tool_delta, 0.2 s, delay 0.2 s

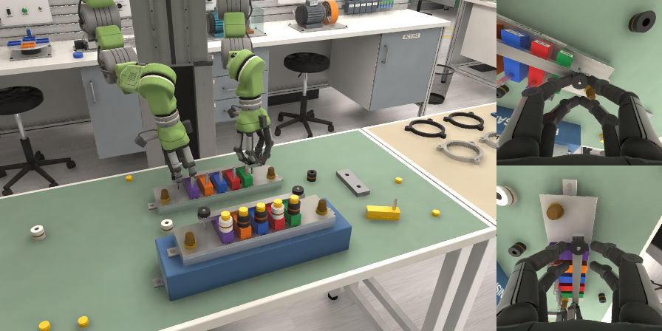R -175 599 957, 14 99 7, -43 0 90, 34, tips 19 -25 147, 18 25 146, -18 25 147, -18 -25 146. L 23 598 1016, 10 99 -11, 73 0 68, 20, tips 19 18 146, 18 -18 146, -18 -4 146, -18 6 146. Base. Camera 680, 0 52 85, 100 0 0

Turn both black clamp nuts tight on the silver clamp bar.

R500500500500500500501t500500500i500501500m500500500r500498500 L506488500515500602485t500487495i500520492m500519490r500481491 B500500500
